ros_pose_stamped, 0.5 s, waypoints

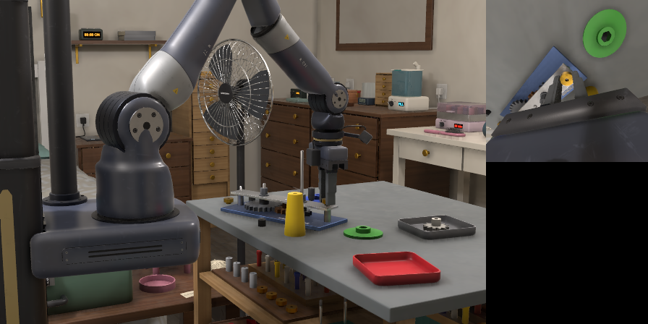R 507 116 65, 0 0 -100, -1 -100 0, 23. Base. Camera -138 -1289 389, 30 94 -16, 95 -30 -1
pose: {position: {x: 0.5068, y: 0.1160, z: 0.0645}, orientation: {x: -1.000, y: 0.003, z: -0.002, w: 0.001}}
gripper: {position: 0.0229}
base: {forward: 0.0000, left: 0.0000, turn_left: 0.000}

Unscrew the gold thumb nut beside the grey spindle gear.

pose: {position: {x: 0.5066, y: 0.1166, z: 0.0648}, orientation: {x: -0.843, y: -0.537, z: -0.004, w: -0.002}}
gripper: {position: 0.0000}
base: {forward: 0.0000, left: 0.0001, turn_left: 0.000}
